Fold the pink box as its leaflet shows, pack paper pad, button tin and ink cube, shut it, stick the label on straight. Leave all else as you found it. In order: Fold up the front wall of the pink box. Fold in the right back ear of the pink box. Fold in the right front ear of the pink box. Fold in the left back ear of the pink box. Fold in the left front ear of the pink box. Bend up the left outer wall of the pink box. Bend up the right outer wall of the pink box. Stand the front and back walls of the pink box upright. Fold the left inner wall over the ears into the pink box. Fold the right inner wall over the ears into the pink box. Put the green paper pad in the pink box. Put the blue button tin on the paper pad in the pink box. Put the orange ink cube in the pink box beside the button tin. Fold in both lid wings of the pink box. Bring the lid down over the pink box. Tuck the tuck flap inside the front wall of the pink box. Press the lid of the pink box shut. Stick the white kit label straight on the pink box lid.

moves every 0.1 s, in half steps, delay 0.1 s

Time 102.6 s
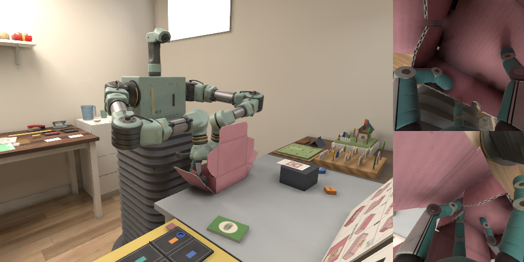C513 R509598463513598488546505589063t500499643i590552634m491510646e446541428 L522602502495598518527518406105t500590642i517491608m436464649e571528542

Lm494496498
Lm495497499
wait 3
L500486506514496503500
L501458504514494503500
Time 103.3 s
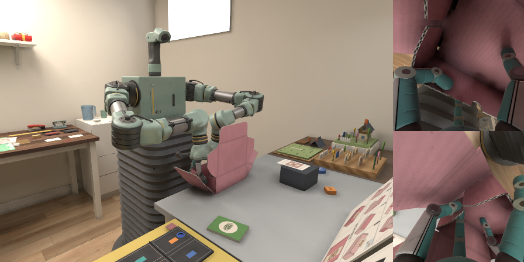C513 R509598463513598488546505589063t500499643i590552634m491510646e446541428 L522602502495598518527518406111t500590642i517491608m429459647e571528542

L504420508
L504390512508494503500
L507372522502496501500
L515372531497496501500
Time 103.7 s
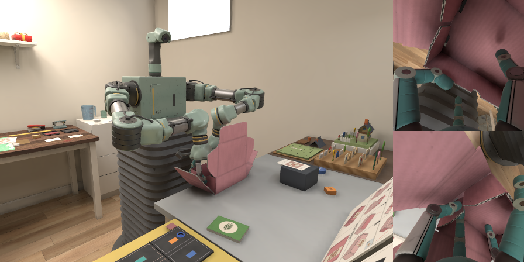C513 R510598463513598488546505589063t500499643i590552634m491510646e446541428 L522593503493597522529523407106t500582645i517491608m429459647e571522542

R501502496 L541392533487494500500
R506502489e503490499 L572420538475490498500
R513502481e503482497 L599450539467488497500
R521502471 L613468539461486495500
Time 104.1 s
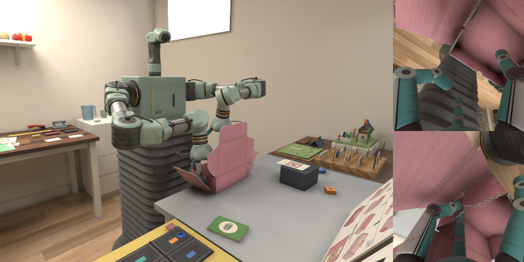C513 R510598463513598488546505589063t500499643i590553634m491510646e446541428 L527575507492598517532518407106t500582645i517491608m429459647e575511552

R524502466 L618478537460486494500
R523502464 L620482533458484494500
R520502467 L619482529456484493500
R516504472 L620484527455484495500
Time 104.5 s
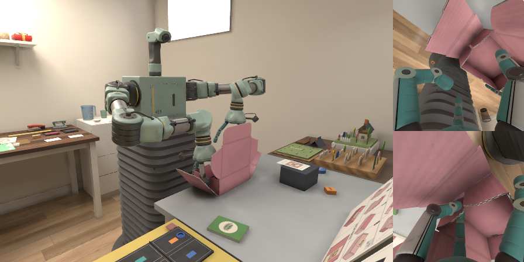C513 R513598459512598488546505589063t500499643i590553634m491510646e447538427 L546571512494600495540498408106t500582645i517491608m429459647e581510577

R509510480 L620482527455484495500
R504518489 L622484526457484496500
R499526496 L623482524458484494500
R499528496 L616482519460484494500
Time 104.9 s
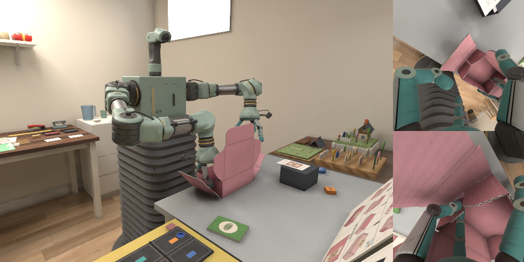C513 R515598456513599488546505589063t500499643i590553634m491510646e447538427 L565569515497596471547475415106t500582645i517491608m429459647e580515601

R497528497 L584486514470488494500
L549490506482494496500
hold
hold
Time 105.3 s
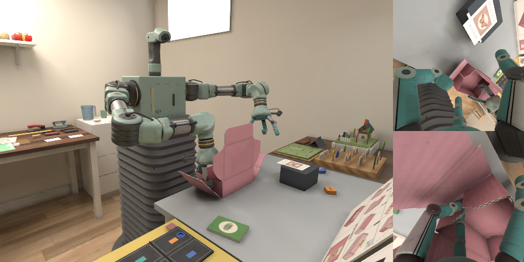C513 R515599456513598488546504589064t500500642i591554633m491511645e446539428 L580567518502589454552460424106t500582645i517491608m429459647e577518614

R497524497 L501498498
R497524497497500501500
Lt500482506m515509502
R497522497 Lt500446509m542524489
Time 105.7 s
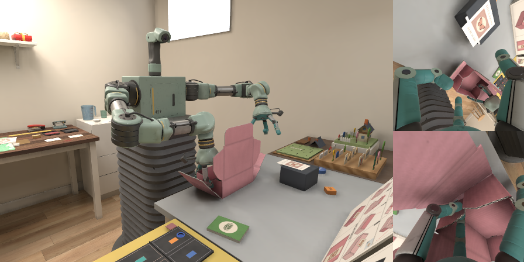C513 R515599455513598489546504589065t500501642i592554632m492511645e446539428 L581566517502588453552459425105t500582646i517491608m429459647e577518615

Lt500423500m552530461
Lt500441495m537521460
Lt500468492
Lt500489496
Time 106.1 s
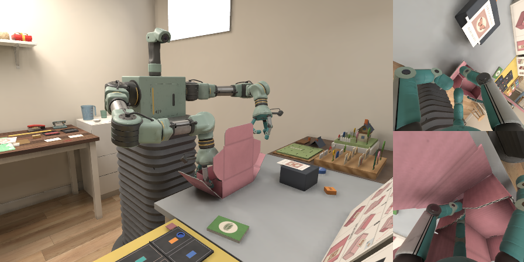C513 R515599455513598489546504589065t500501642i592554632m492511645e446539428 L581566517502588453552459425014t500507649i517491608m483490613e577518615

hold
hold
hold
Lm506504502
hold
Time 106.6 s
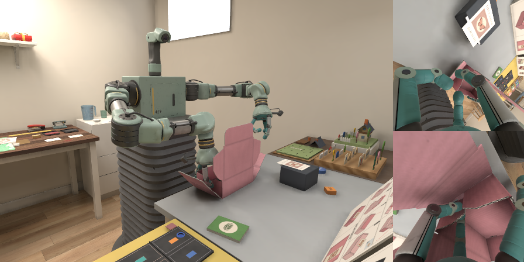C513 R515599455513598489546504589065t500501642i592554632m492511645e446539428 L581566517502588453552459425009t500500646i517491608m484490608e577518615

Lm499499506
Lm491495508
Lm492495508
Lm495497506
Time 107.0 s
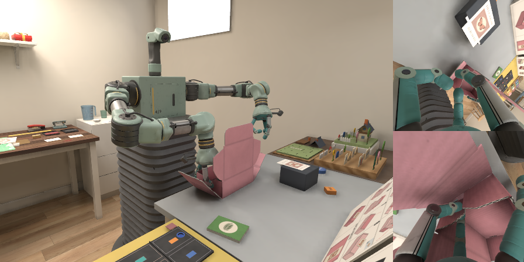C513 R515599455513598489546504589065t500501642i592554632m492511645e446539428 L581566517502588453552459425010t500500646i517491608m483490616e577518615

Lm497498505
Lm497499505
Lm497499505
Lm497499505
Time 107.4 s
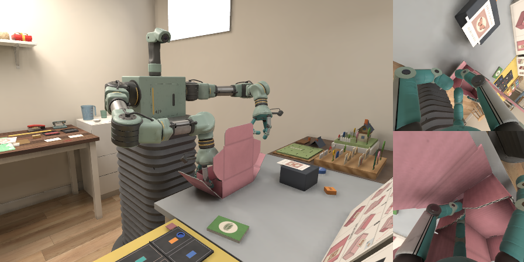C513 R515599455513598489546504589065t500501642i592554632m492511645e446539428 L581566517502588453552459425013t500500646i517491608m478488623e577518615

Lm498498505
Lm497498505
Lm497498505
Lm497498505
Lm497498504
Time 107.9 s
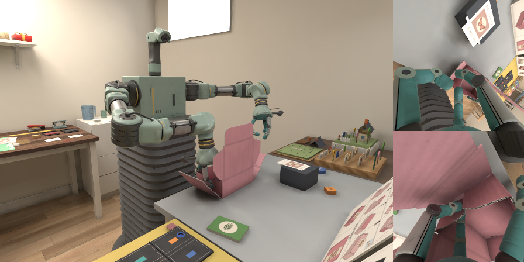C513 R515599455513598489546504589065t500501642i592554632m492511645e446539428 L581566517502588453552459425017t500500646i517491608m473484631e577518615

Lm496498504
L497498497m496498504
Lm496498504
Lm496498504
Lm496498504
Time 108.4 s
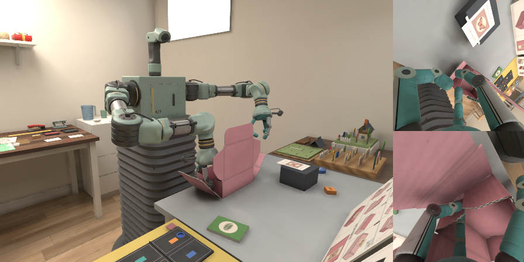C513 R515599455513598489546504589065t500501642i592554632m492511645e446539428 L581566517502588453552459425021t500500646i517491608m468482637e577518615

Lm496497503
Lm495497503
Lm495497503
Lm495497503
Lm492496502
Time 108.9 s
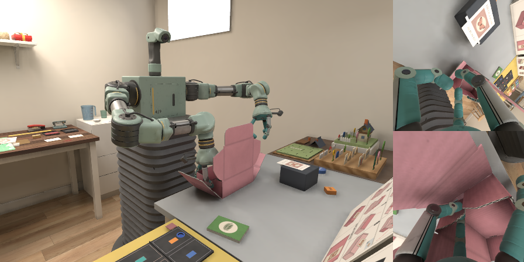C513 R515599455513598489546504589065t500501642i592554632m492511645e446539428 L581566517502588453552459425027t500500646i517491608m461477642e577518614

Lm495497502
Lm496498502
Lm497498502
Lm496498502
Lm496497502
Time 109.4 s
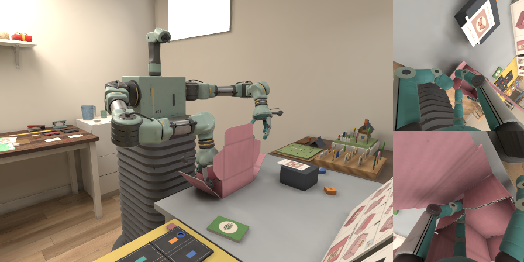C513 R515599455513598489546504589065t500501642i592554632m492511645e446539428 L581566517502588453552459425033t500500646i517491608m453473646e577518614

Lm496497502
Lm495497501
Lm495497501
Lm494497501
Lm494497500
Lm494497500
Lm494497500
Lm495497500
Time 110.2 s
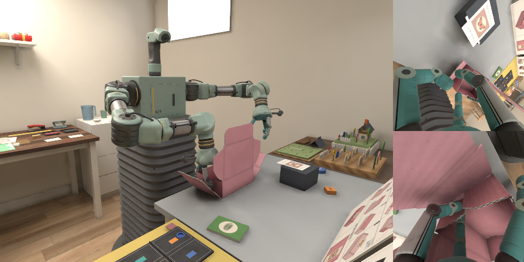C513 R515599455513598489546504589065t500501642i592554632m492511645e446539428 L581566517502588453552459425044t500500646i517491608m439465648e577518614

Lm495497500
L514508509503502497500m495497499
L546528527510504489500m495497499
L560558536516504484500m495497499
L551586530515504486500
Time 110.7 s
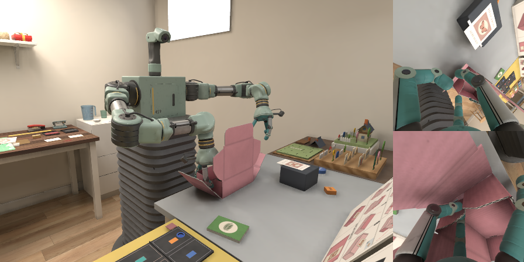C513 R515599455513598489546504589065t500501642i592554632m492511645e446539428 L584569519504589455550459423049t500500646i517491608m432461647e577518615

L520594509
L487580483
L463548462494500504500
L451510451485500514500
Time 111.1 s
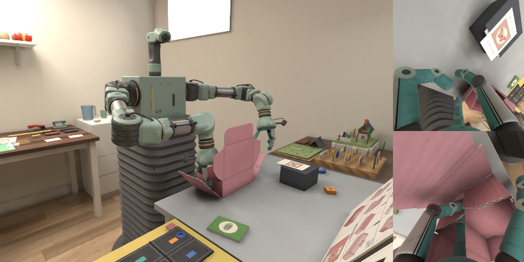C513 R515599456513598489546504589065t500501642i592554632m492511645e446539428 L588582521508591460547461421051t500500646i517491608m429459647e577522614

L449486451474500525500
L451476453468500531500e497508508
L447474450467500533500e498510506
L442474442468500531500
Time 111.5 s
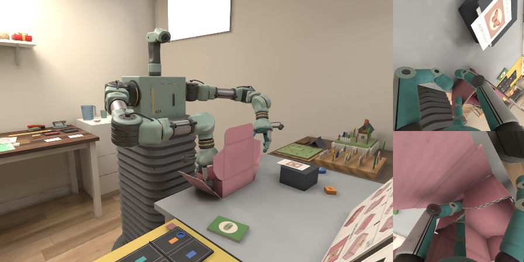C513 R515599455513598489546504589065t500501642i592554632m492511645e446539428 L580581513497586449552458426051t500500646i517491608m429459647e577525613

L433478432474500525500m499500499
L429488429481500519500m498500499
L426502428493500508500m489502496
L429514429506500496500m481502494
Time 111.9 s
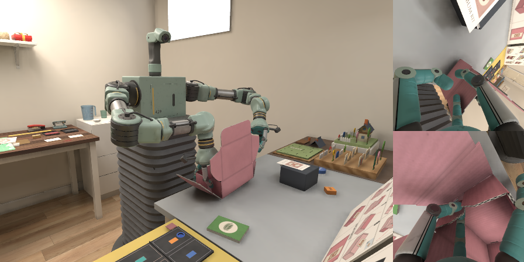C513 R515599455513598489545504589065t500500642i593552632m491511645e446539427 L570579504486577438557456431047t500500646i517491608m437458649e578527611

L438526434517500489500m477501492
L448538442527504488500m477501491
L456548449537506490500m479500490
L461550455542508489500m480498490
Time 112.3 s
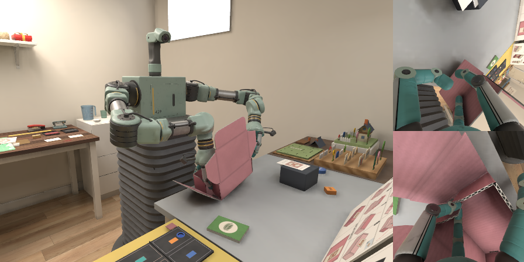C513 R515600455514598489544504590067t500497644i595552630m487503645e445540427 L562583495486584447553461425050t500500646i517491608m430461647e581529595

L467540461541506480500m482498492
Ri496499503 L480522478536504470500m496495498
Ri496497503 L486506491528506461500m510495505
Ri495497504 L488500498524506455500
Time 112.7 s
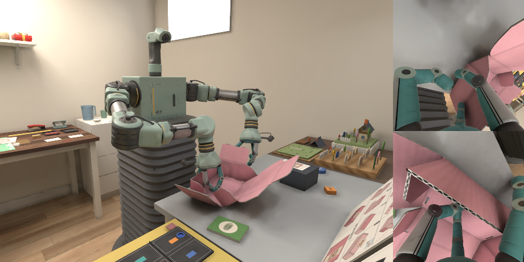C513 R515603454513598488546505589061t500504641i588551636m490503645e446541428 L558589490493593464547471417060t500500646i517491608m415457640e581527580

Ri495497503 L490498499522508455500m508498503
Ri497498502 L491498497520510454500m504498501
Ri497498502 L491498495518514453500
Ri496498502 L491498497516518455500e480458419
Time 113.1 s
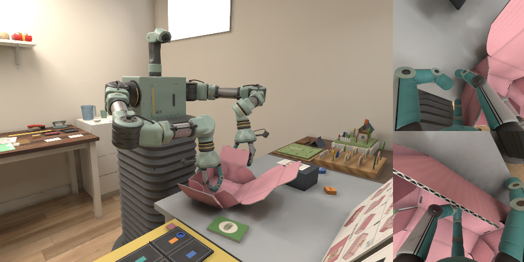C513 R515602455513598488546505589057t500503641i583548639m490503645e446540428 L557589490515596474536471411055t500500646i517491608m425454645e580520568

Ri495497503 L491498497511522455500e478458424
Ri494496503 L492498499511526457500
Ri494496503 L492498499509530461500
Ri495497503 L492498499511534463500
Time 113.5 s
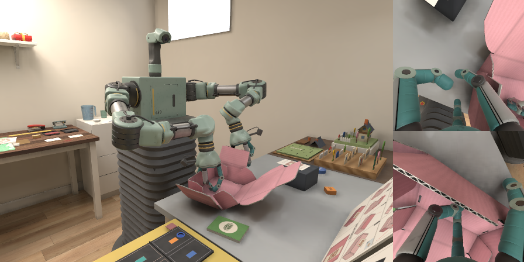C513 R515602455513598488546505589054t500504641i579545641m490503645e447541428 L557589489534591477518470406056t500500646i517491608m425453644e577514557

L492498499512536466500
Ri497498502 L492498499513538469500
L494498500513532475500
L496498501508522484500
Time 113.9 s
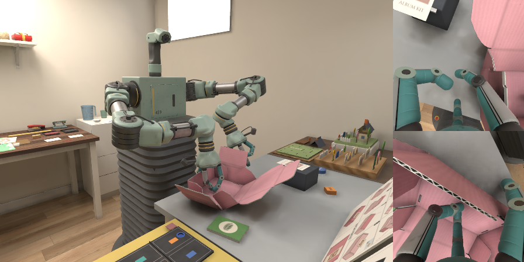C513 R515602455513598488546505589053t500504641i577545642m490503645e447541428 L556589489547585474491476403056t500500646i517491608m425453644e573508548

hold
L497498501501504496500
hold
hold
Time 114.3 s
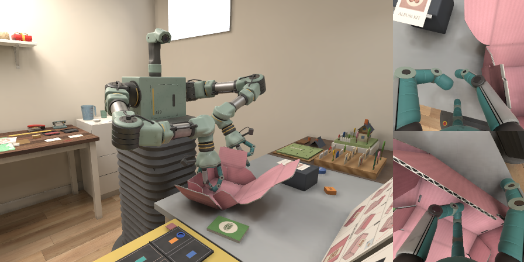C513 R515602455512599488546505589053t500504641i578544642m490503645e447541428 L556589489548583474486478404056t500500646i517491608m425453644e573507547

hold
hold
hold
L499498504
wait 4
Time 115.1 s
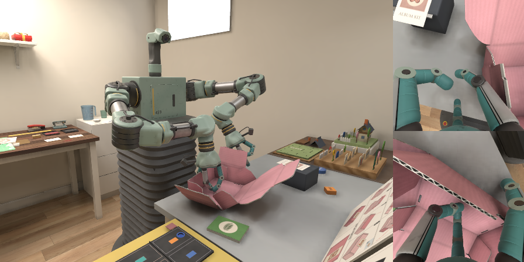C513 R515602455512599488546505589053t500504641i577544642m490503645e447541428 L556589489548583474486478404056t500500646i517491608m425453644e573507547

Rt500485506i511507492m493507500
Rt500488502i515509489m494506500
Rt500488502i515509489m493507501
Rt500488501i510506492m490507502
Rt500486502i504502497m490507502
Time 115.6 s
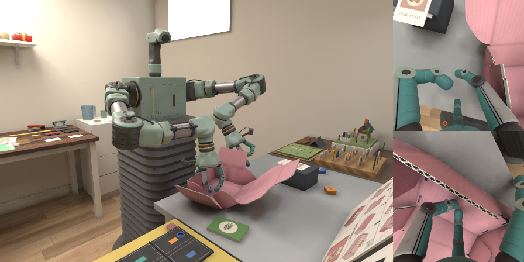C513 R515602455513598488546505589073t500491643i592553632m483509645e447541428 L556589489548583474486478404056t500500646i517491608m425453644e573507547

Rt500484502i500500499m490506501
Rt500483502m493504500
Rt500487501
hold
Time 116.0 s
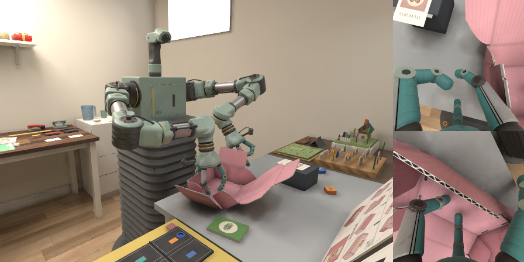C513 R515602455513598488546505589096t500471646i592553631m472516647e447541428 L556589489549583474486478404056t500500646i517491608m425453644e573507547

hold
hold
hold
R497464501 L511484523
R497430503 L522468546
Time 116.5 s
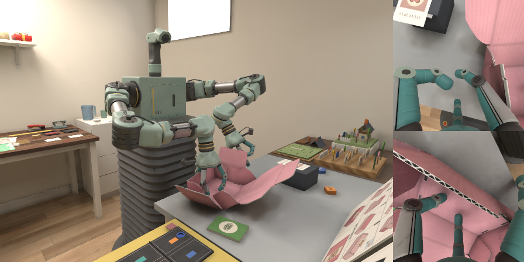C513 R515602455513598488546505589099t500466646i592553631m471517646e447541428 L556589489549583474486478404056t500500646i517491608m425453644e573507547

R495398502 L529444563
R495388502502498501500i503502498 L527424569
R499386485505494504500 L518400559
R506390460510486508500 L503386546503496503500
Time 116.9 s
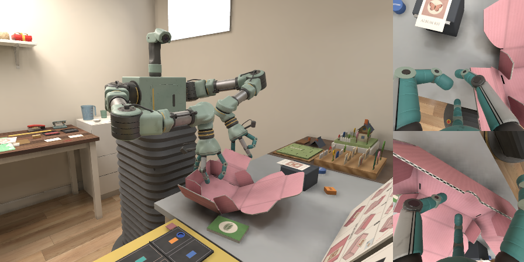C513 R515588455513598488546505589101t500466646i594554630m471517646e447533426 L560581498549583473486478404056t500500646i517491608m425453644e576502556

R516404423519476513500 L481392525511486517500
R526418395526468517500 L458410506520476533500
R531432381529462519500 L443438493529468544500
R532438378529460519500 L436460484531464551500
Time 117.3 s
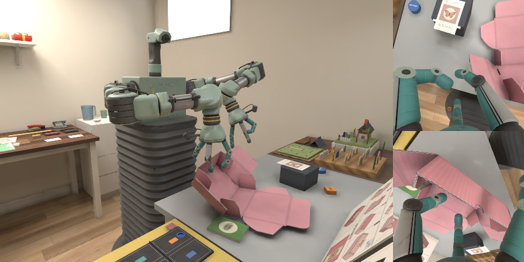C513 R517574444506600499534499594102t500466646i595555629m471517646e446521425 L558566502542589482495483402056t500500646i517491608m425453644e575491564

R527446391526464516500 L438476483530466548500
R523454409523470512500 L444484485525470543500
R520460424519474511500 L451488487521474537500
R517464432518476510500 L457490489520476533500
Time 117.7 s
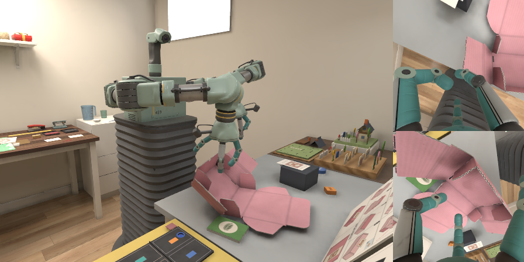C513 R522566427496599514517487598102t500466646i595555629m471517646e453512428 L548562500520598503515500401056t500500646i517491608m425453644e573490558

R512470447513482506500 L453490488523472538500
L446488485527468545500
L450490487524470540500
L465492490516480527500
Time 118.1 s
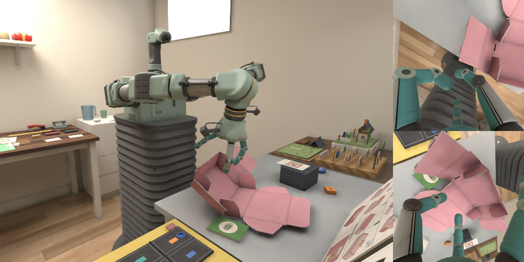C513 R524562419490597521508480598102t500466646i595555629m471517646e463507435 L540561499498599517529517406056t500500646i517491608m425453644e572493552

hold
R497496503 L492496499
hold
hold
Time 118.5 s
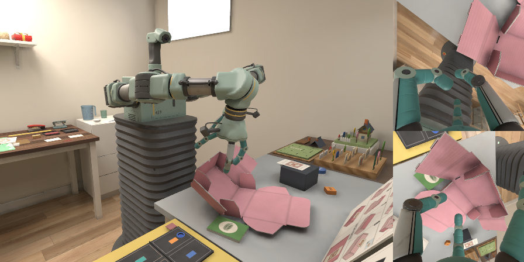C513 R524562419490597521508480598102t500466646i595555629m471517646e464507435 L537560498488597522533525409056t500500646i517491608m425453644e571495549

Lt500498499m497500498
Lt500508502m503505502
Lt500512503
Lt500512503m504505502
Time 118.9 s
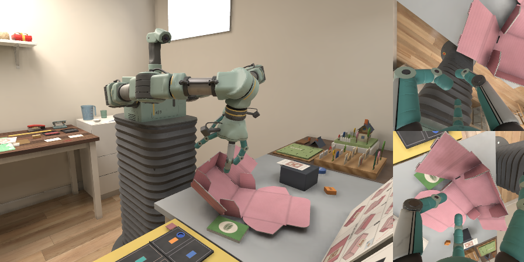C513 R524562419490597520508480598102t500466646i595555629m471517646e464507435 L537560498488597522533525409057t500503647i517491608m425456645e571495549

Lt500512502
Lt500530507
Lt500532507
Lt500530503
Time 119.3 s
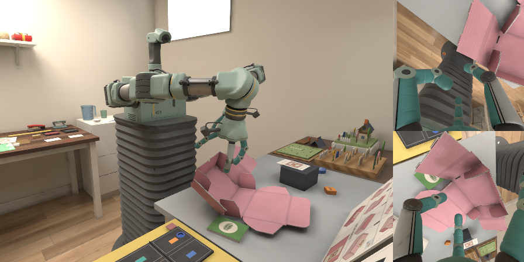C513 R524562419490597520508480598102t500466646i595555629m471517646e464507435 L537560498488597522533525409070t500529654i517491608m429459646e571495549

Lt500525499
Lt500521497
Lt500521495
Lt500520494
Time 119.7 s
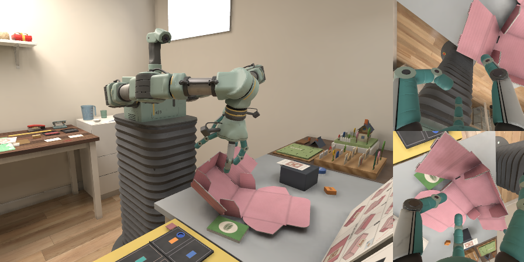C513 R524562419490597520508480598102t500466646i595555629m471517646e464507435 L537560498488597522533525409094t500564653i517491608m429459646e571495549

Lt500521493
Lt500515495
L498498495501500503500
L488500462506492508500
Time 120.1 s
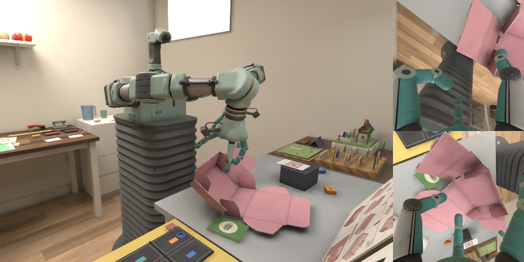C513 R524562419490597520508480598102t500466646i595555629m471517646e464507435 L537560497488597522533525409108t500585646i517491608m429459646e571495549

L479504421512482515500
L471506388518476521500t500499500
L468508372519472524500
L467508370519472526500
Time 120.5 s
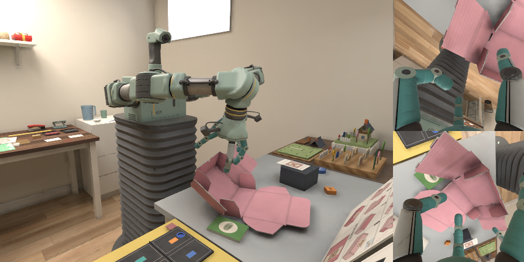C513 R524562419490597520508480598102t500466646i595555629m471517646e464507435 L534561486479594527538533414108t500585646i517491608m429459646e567497540

L467510374517474523500
L463526392514478520500
L457546411512482515500
L451568439
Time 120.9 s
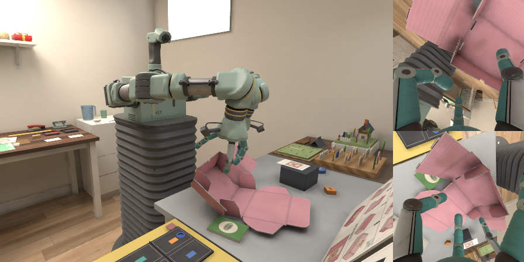C513 R524562419490597520508480598102t500466646i595555629m471517646e464507435 L527565465462587533545548425108t500584646i517491608m429459646e550506517

L447580463
L450584487
L453580503497498497500
L456576512496498494500
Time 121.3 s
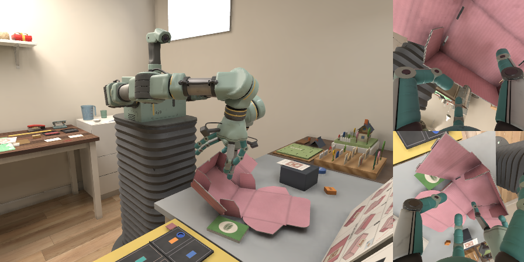C513 R524562418490597521508480598102t500466646i595555629m471517646e464507435 L520576460460585533546550427108t500584646i517491608m429459646e544513511

L456572517494500492500
L459566520491500484500e514542513
L461562520488500475500e516532516
L463558521484500467500e516526516
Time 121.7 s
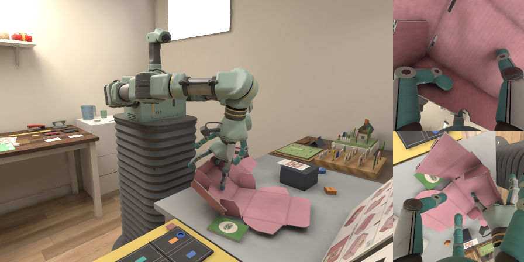C513 R524562419490597521508480598102t500466646i595555629m471517646e464506435 L514588462465588531548545425108t500584646i517491608m429459646e546520512

L466558520481500464500t500502499
L473554516483500469500t500503499
L482546511487500476500t500501500
L489534507492500487500t500499500
